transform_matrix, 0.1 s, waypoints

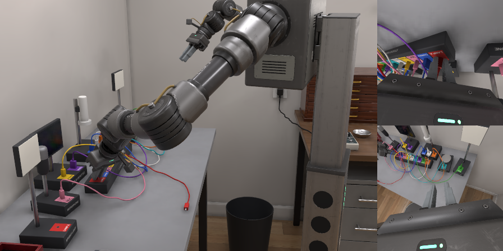R 537 -271 342, 46 54 -71, 76 -65 0, 20. L 560 363 57, 56 -18 -81, 31 95 0, 12. Base. Camera -231 1382 625, 39 -87 -31, -91 -41 -2
right matrix: 0.458 0.761 0.460 0.537 0.538 -0.649 0.538 -0.271 0.708 0.001 -0.706 0.342; gripper: 0.020
left matrix: -0.768 0.309 0.560 0.560 0.249 0.951 -0.184 0.363 -0.590 -0.002 -0.808 0.057; gripper: 0.012
base: 0.000 0.000 0.000

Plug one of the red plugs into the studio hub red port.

right matrix: 0.458 0.761 0.459 0.539 0.541 -0.649 0.536 -0.270 0.706 0.003 -0.709 0.341; gripper: 0.019
left matrix: -0.779 0.319 0.540 0.560 0.262 0.948 -0.182 0.363 -0.569 0.000 -0.822 0.038; gripper: 0.000
